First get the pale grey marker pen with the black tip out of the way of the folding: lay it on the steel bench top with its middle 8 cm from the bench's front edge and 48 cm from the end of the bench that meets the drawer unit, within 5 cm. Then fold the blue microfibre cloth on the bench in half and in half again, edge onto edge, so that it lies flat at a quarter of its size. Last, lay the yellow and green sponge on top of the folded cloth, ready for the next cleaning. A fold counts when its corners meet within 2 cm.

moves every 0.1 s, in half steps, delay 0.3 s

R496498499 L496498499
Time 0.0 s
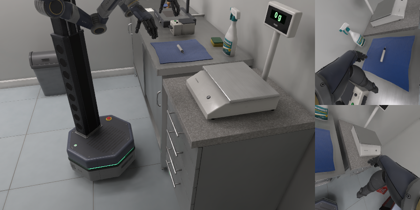C536 R486611555500600500584500446096t515488623i521606624m504606625r487607622l472604602e415613595 L517614652500600500416500554096t515512623i521394624m504394625r487393622l472396602e448617692

hold
Li501500500r500511501l500502501
R498500500 L498498500i502500500m501500500r500542494l502524507
Li502500500m502500500r502564467l506554496
Lr503551448l507561468
Lr502524456l504538454
Lr501504479l502512463
Ll500500483
Lt500499500i501502501m500501500r500499495l501500494
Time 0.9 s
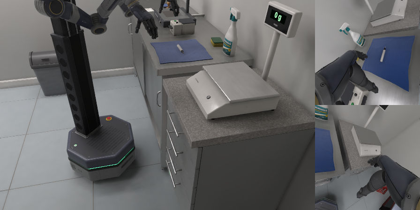C536 R486611555500600500584500446096t515488623i521606624m504606625r487607622l472604602e415613595 L517614652500600500416500554096t515512623i523394624m506394625r489457591l477450598e448617692

L499508494499494494500t500491501i501512501m500509500
L502520489497486488500t500489501i500514501m500512500
L505532485496478482500t500485501i500512500m500512500
L506538480495472477500t500488500i500510499m500512500
L505542478494470475500t500487500i500511500m500512500
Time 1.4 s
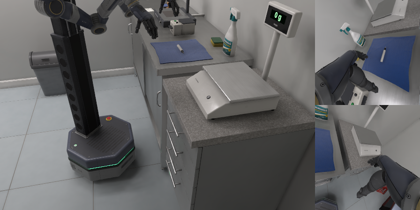C536 R486611555500600500584500446096t515488623i521606624m504606625r487607622l472604602e415613595 L517615652501600500415501552096t515510624i524398625m506396625r490460567l479461560e447618691

L507542478494472475500t500486500i500512500m500512500e449580403
L507542478495472477500t500487500i500513500m500512500e447576381
L506542480495472479500t500490500i500505500m500511500e442564366
L504536483495476481500t500498500i500505500m500505500e446546367
L503522487497484486500t500498500m500504500e466530391
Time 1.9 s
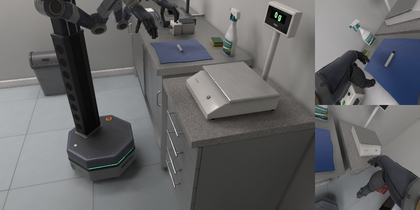C536 R486611555500600500584500446096t515488623i521606624m504606625r487607622l472604602e415613595 L520626647522598497407521530056t515489624i524419625m506416625r490460566l479461559e435637674

L504512491500488490500e476512434
L502510491500490490500t501489498i499506499m500506498r500500498l500499498e467500475
L500512492498490492500t500498500i500502500m500501500r500500499l500499500e458492512
L500516492496490493500t500501500i500499500l500500501e454482542
R496498499 L505524485495484487500r500500501
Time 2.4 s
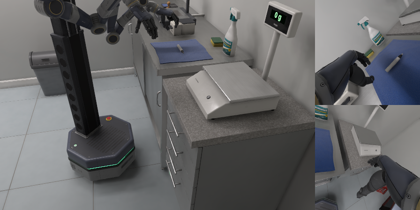C536 R486611554500600500584500446096t515488623i521606624m504606625r487607622l472604602e415613595 L523634643537593500408537510038t515480624i524427625m506427625r490460566l479461559e424648644

L509532475494476483500
L515534466496480499500
L520530462497486521500
L526528463496490534500
L528528463494490536500
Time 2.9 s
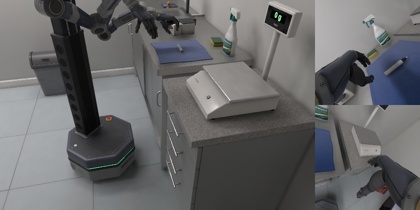C536 R486611555500600500584500446096t515488623i521606624m504606625r487607622l472604602e415613595 L526639640547588503412547495036t515479624i524428625m506428625r490460566l479461560e411643651

L526526461495492538500
L524522462495492538500
L523518466495492532500
L520514471496492526500
L510508483498496517500
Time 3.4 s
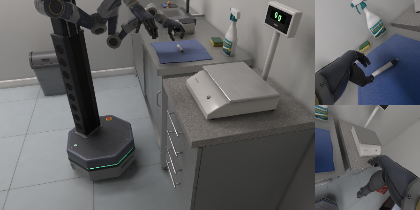C536 R486611554500600500584500446096t515488623i521606624m504606625r487607622l472604602e415613595 L532648630520598503403520484036t515479624i524428625m506428625r490460566l479461560e434649626

L503502493
hold
hold
hold
hold
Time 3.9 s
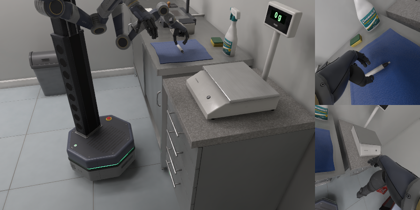C536 R486611555500600500584500446096t515488623i521606624m504606625r487607622l472604602e415613595 L536652624500600500402500479036t515479624i524428625m506428625r490460566l479461560e448645612

L498498499
L496496499
hold
hold
hold
L498518499
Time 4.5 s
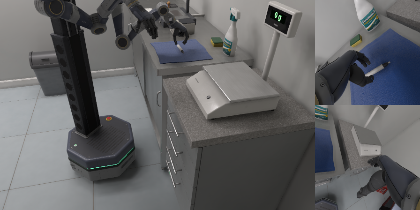C536 R486611555500600500584500446096t515488623i521606624m504606625r487607622l472604602e415613595 L536651624500600500402500479036t515479624i524428625m506428625r490460566l479461560e448645612

L498536500
L498540500
L500534500
L500526500
L498516499
L496508499
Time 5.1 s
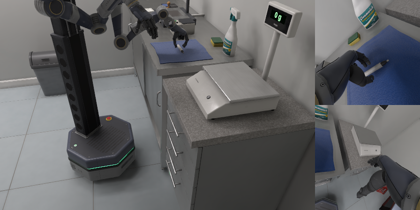C536 R486611555500600500584500446096t515488623i521606624m504606625r487607622l472604602e415613595 L536658624500600500402500479036t515479624i524428625m506428625r490460566l479461560e444646615

Lm501499500
hold
hold
L498500499t500496500i500504500m500504500
L498494499
Li500504500
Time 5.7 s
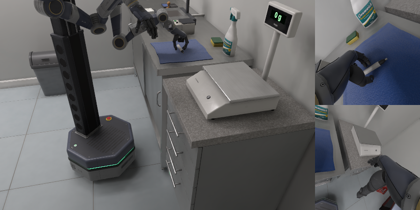C536 R486611555500600500584500446096t515488623i521606624m504606625r487607622l472604602e415613595 L536661624501600500402501479036t515479624i524428625m506428625r490460566l479461560e442647617

L496496501t500496500i500504500m500504500
Li500504500m500504500
Lt500497500i500504500
Lt500497500i500505500m500504500
Lt500497500i500505500m500504500
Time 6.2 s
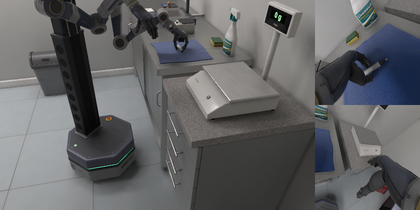C536 R486611555500600500584500446096t515488623i521606624m504606625r487607622l472604602e415613595 L536660624500600500402500479028t515475624i524432625m506433625r490460566l479461560e443647617

Lt500496500i500505500m500504500
Lt500496500i500505500m500504500
Lt500496500i500505500m500504500
Lt500501500i500501500m500504500
L498494499t500494499i499504499m500502499r500500499l500500499
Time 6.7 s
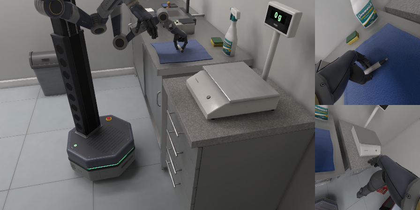C536 R486611555500600500584500446096t515488623i521606624m504606625r487607622l472604602e415613595 L536660624500600500402500479016t515470624i524439625m506439625r490460566l479461560e443647617

L498472499t501488497i499506498m499505498r500500497l500500498
L493450506t501483495i499509497m499506497l501500497
L476446528r500500497
L457456555m500507497r500500497l501499497
L446474574r500500497
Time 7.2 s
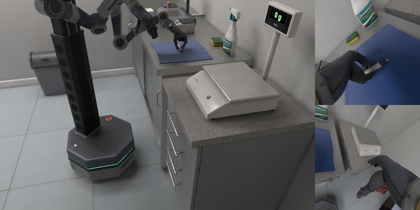C536 R486611555500600500584500446096t515488623i521606624m504606625r487607622l472604602e415613595 L536658624500600500402500479013t515469625i524442626m506441625r490460565l478461559e444647615

L439490582r500500497l500500498
L436498587r500500497l500500498
L436498585
L438498584r500499497l500499498
L438498584
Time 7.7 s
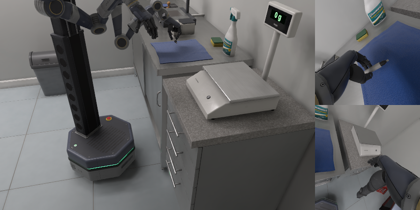C536 R486611555500600500584500446096t515488623i521606624m504606625r487607622l472604602e415613595 L525649639500600500402500479012t515468624i524442626m506441625r490460561l479460555e443647619

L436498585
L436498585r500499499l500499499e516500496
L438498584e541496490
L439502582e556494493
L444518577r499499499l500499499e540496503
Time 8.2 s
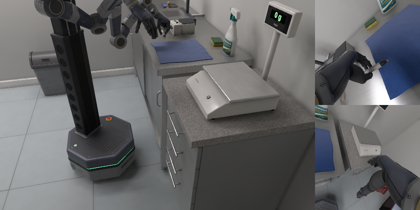C536 R486611555500600500584500446096t515488623i521606624m504606625r487607622l472604602e415613595 L508649662500600500402500479012t515468624i525442626m506441625r490459557l478460552e437649625

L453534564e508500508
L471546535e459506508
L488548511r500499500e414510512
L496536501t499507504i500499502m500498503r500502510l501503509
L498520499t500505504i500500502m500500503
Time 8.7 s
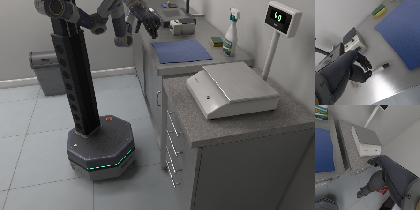C536 R486611555500600500584500446096t515488623i521606624m504606625r487607622l472604602e415613595 L493653683500600500402500479000t516458621i523448624m506447623r490458556l478458551e445648625

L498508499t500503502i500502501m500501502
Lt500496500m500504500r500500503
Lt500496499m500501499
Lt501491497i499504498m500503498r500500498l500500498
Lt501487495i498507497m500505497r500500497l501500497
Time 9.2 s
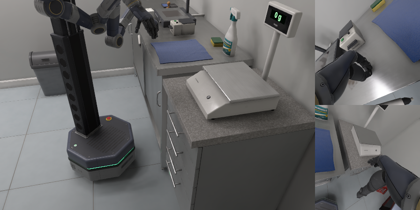C536 R486611555500600500584500446096t515488623i521606624m504606625r487607622l472604602e415613595 L492661685500600500402500479000t515462625i523448626m506447625r490460565l479461559e430649628

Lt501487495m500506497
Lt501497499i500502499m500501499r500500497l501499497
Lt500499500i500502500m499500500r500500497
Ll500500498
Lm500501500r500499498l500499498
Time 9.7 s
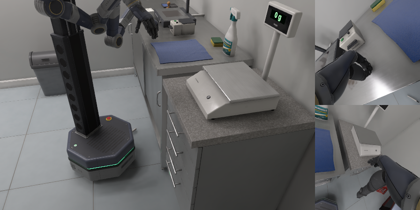C536 R486611555500600500584500446096t515488623i521606624m504606625r487607622l472604602e415613595 L492661685500600500402500479000t515457623i523450625m507450624r490460563l479461557e430649628

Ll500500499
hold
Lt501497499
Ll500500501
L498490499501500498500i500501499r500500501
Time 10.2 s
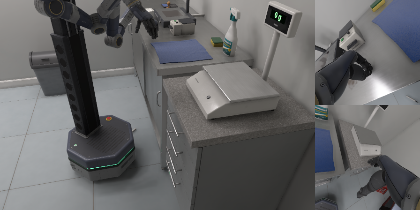C536 R486611555500600500584500446096t515488623i521606624m504606625r487607622l472604602e415613595 L492661685500600500402500479000t515459624i524450626m506449625r490459560l479460554e430649628

R491498498 L498466499501500494500t500504500i501492501m500494500r500500502l500500502
R486498495 L486446501502500489500t500514501i501484501m500484501r500501505l500500503e564498483
R485500495 L455444509504500483500t500520501i501481500m501480501r500501505e496500499
R485500495 L425456513507500478500i499486500m500485501r500501503e404498512
R478498495 L406476518505500476500i499492499r500500502l500500501e360486500
